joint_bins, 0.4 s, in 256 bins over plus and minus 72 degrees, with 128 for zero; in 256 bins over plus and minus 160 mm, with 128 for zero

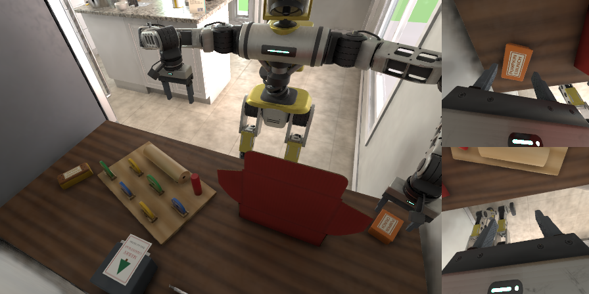R joints 92 78 -72 129 -76 105 -127, 310 -300 1053, 0 0 -100, 0 -100 0, 80. L joints 98 68 -117 86 95 -71 -9, 444 434 877, 0 0 -100, -43 -90 0, 72. Torso joints 418. Base. Camera 914 131 1519, -64 -30 -71, -37 93 -6

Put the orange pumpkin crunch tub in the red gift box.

128 128 128 128 128 128 128 185 117 124 127 122 128 139 127 158 128 128 128 128
